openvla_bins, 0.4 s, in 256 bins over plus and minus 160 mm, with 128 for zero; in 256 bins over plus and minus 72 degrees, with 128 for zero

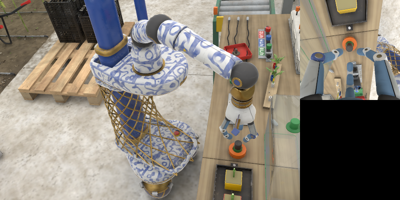R 294 111 969, 15 71 69, -61 -48 63, 41, tips 0 -29 146, 25 14 147, -25 14 146. Base. Camera 886, -15 -71 -68

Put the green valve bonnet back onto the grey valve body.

129 133 131 128 129 128 75 128 128 128 128 128 128 128 128 128 128 128 128
